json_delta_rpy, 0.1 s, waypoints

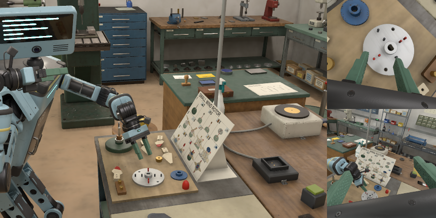R 287 -409 548, 79 61 -7, 58 -70 42, 110. L 568 -134 103, 40 -38 -83, -68 -73 1, 45. Base. Camera 610 -1607 933, 2 92 -38, 100 -1 3

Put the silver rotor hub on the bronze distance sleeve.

{"right": {"position": {"x": -0.3, "y": 0.3, "z": -0.1}, "rotation": {"roll": 0.0, "pitch": 0.1, "yaw": -0.1}}, "left": {"position": {"x": 3.8, "y": -30.2, "z": -16.0}, "rotation": {"roll": -0.2, "pitch": -0.1, "yaw": 0.4}}, "base": {"forward": 0.2, "left": -0.1, "turn_left": 0.0}}
